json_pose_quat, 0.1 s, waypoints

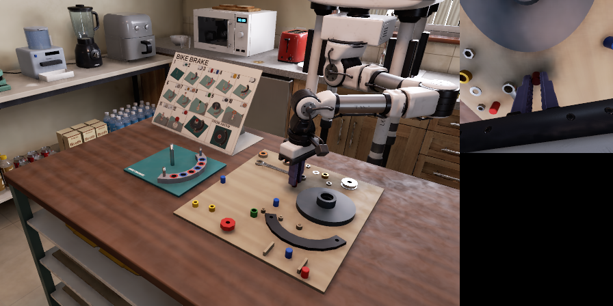R 670 52 32, 0 0 -100, 97 -23 0, 13. Base. Camera 1441 361 536, -73 -51 -46, -58 81 2
{"arm": {"position": [0.670, 0.052, 0.032], "rotation": [0.001, -0.785, -0.620, 0.002], "gripper": 0.013}, "base": [0.000, 0.000, 0.000]}

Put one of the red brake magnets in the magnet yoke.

{"arm": {"position": [0.671, 0.050, 0.049], "rotation": [-0.001, -0.786, -0.618, 0.000], "gripper": 0.000}}
